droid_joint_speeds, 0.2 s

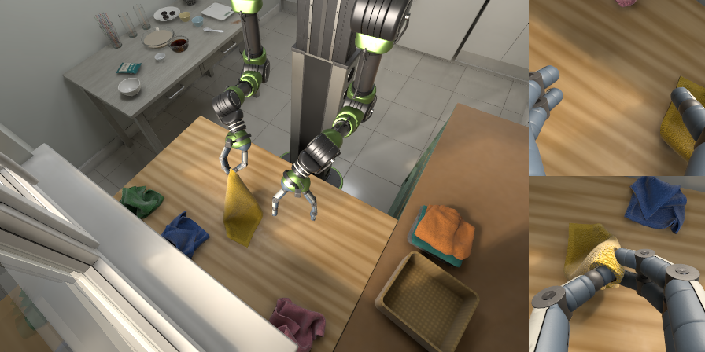R joints -19 -13 128 33 -76 80, 480 -41 1018, 68 9 -73, 24 -96 11, 0, tips 0 -6 142, 12 6 144, -12 6 144. L joints 2 -15 129 25 -69 105, 491 229 999, 49 26 -83, 49 -87 1, 107, tips 0 63 146, 12 -62 147, -12 -61 147. Torso joints 708. Base. Camera 820 407 1833, -40 -35 -85, -57 82 -7

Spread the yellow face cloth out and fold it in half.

[-0.01, 0.18, 0.05, -0.04, -0.19, 0.14, 1.00, 0.000, 0.000, 0.000, 0.000, 0.000, 0.000, 0.000, 0.000, 0.000, 0.15, -0.39, 0.11, 0.50, 0.23, -0.86, 0.22, 0.000, -0.015, 0.001, 0.000, 0.017, 0.000, 0.000, 0.021, -0.001, 0.000, 0.000, 0.000, 0.00]
